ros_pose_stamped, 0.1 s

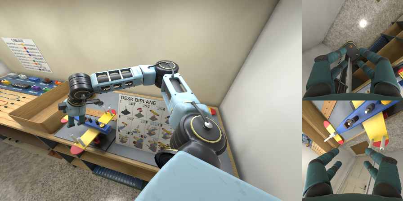R 565 -178 260, 56 19 -80, -79 42 -45, 60, tips 19 -39 132, 19 37 132, -19 37 132, -19 -37 131. L 358 357 325, 0 0 -100, 80 -60 0, 26, tips 19 21 131, 19 -21 131, -19 -21 131, -19 21 131. Base. Head -60 40. Camera 95 -73 626, 38 -67 -64, -87 -49 0
right_pose: {position: {x: 0.5647, y: -0.1778, z: 0.2603}, orientation: {x: -0.534, y: 0.786, z: -0.085, w: 0.301}}
right_gripper: {position: 0.0596}
right_thumb: {thumb_x: 0.0186, thumb_y: -0.0389, thumb_z: 0.1316}
right_index: {index_x: 0.0186, index_y: 0.0369, index_z: 0.1318}
right_middle: {middle_x: -0.0186, middle_y: 0.0367, middle_z: 0.1318}
right_ring: {ring_x: -0.0186, ring_y: -0.0366, ring_z: 0.1313}
left_pose: {position: {x: 0.3584, y: 0.3567, z: 0.3252}, orientation: {x: -0.895, y: -0.445, z: 0.001, w: 0.000}}
left_gripper: {position: 0.0262}
left_thumb: {thumb_x: 0.0186, thumb_y: 0.0210, thumb_z: 0.1306}
left_index: {index_x: 0.0186, index_y: -0.0215, index_z: 0.1310}
left_middle: {middle_x: -0.0186, middle_y: -0.0207, middle_z: 0.1310}
left_ring: {ring_x: -0.0186, ring_y: 0.0205, ring_z: 0.1307}
base: {forward: 0.0000, left: 0.0000, turn_left: 0.000}
head: {pan: -1.054, tilt: 0.692}

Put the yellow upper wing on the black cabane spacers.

right_pose: {position: {x: 0.5944, y: -0.2395, z: 0.2858}, orientation: {x: -0.489, y: 0.813, z: -0.079, w: 0.305}}
right_gripper: {position: 0.0915}
right_thumb: {thumb_x: 0.0186, thumb_y: -0.0538, thumb_z: 0.1312}
right_index: {index_x: 0.0186, index_y: 0.0539, index_z: 0.1314}
right_middle: {middle_x: -0.0186, middle_y: 0.0537, middle_z: 0.1314}
right_ring: {ring_x: -0.0186, ring_y: -0.0538, ring_z: 0.1309}
left_pose: {position: {x: 0.3584, y: 0.3562, z: 0.3253}, orientation: {x: -0.895, y: -0.445, z: 0.001, w: 0.000}}
left_gripper: {position: 0.0264}
left_thumb: {thumb_x: 0.0186, thumb_y: 0.0218, thumb_z: 0.1306}
left_index: {index_x: 0.0186, index_y: -0.0212, index_z: 0.1309}
left_middle: {middle_x: -0.0186, middle_y: -0.0209, middle_z: 0.1310}
left_ring: {ring_x: -0.0186, ring_y: 0.0201, ring_z: 0.1305}
